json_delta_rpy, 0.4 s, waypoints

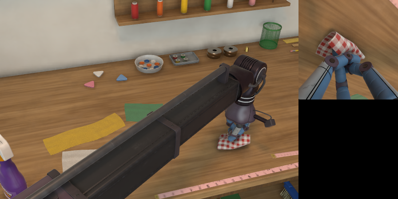R 889 -206 840, 0 0 -100, -74 67 0, 27, tips 0 16 134, -27 1 128, 2 -22 134. Camera 84 -362 1580, 69 39 -60, 49 -87 0

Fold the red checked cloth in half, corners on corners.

{"arm": {"position": {"x": 0.0, "y": 0.0, "z": 0.1}, "rotation": {"roll": 0.0, "pitch": -0.1, "yaw": 0.0}, "grip": 0.21, "thumb": {"thumb_x": 0.0, "thumb_y": -49.4, "thumb_z": 15.3}, "index": {"index_x": 35.8, "index_y": 6.3, "index_z": 17.9}, "middle": {"middle_x": -19.4, "middle_y": 35.0, "middle_z": 13.4}}}
